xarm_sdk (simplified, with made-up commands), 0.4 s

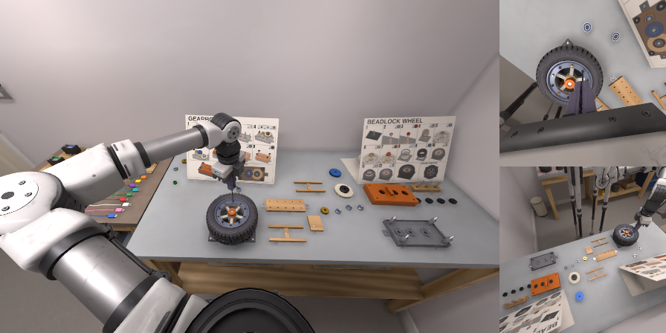R 665 63 169, 0 0 -100, 85 -53 0, 2. Base. Head 0 42. Camera 253 0 627, 74 0 -67, 0 -100 0
arm.set_servo_cartesian([664.7, 63.1, 169.3, 179.8, 0.1, 58.0])
arm.set_gripper_position(16)
base.move(0.0, 0.0, 0.0)
head.move(0.1, 41.9)

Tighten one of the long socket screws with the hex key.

arm.set_servo_cartesian([665.7, 63.0, 168.3, 179.8, 0.1, 21.6])
arm.set_gripper_position(0)
base.move(0.0, -0.1, 0.0)
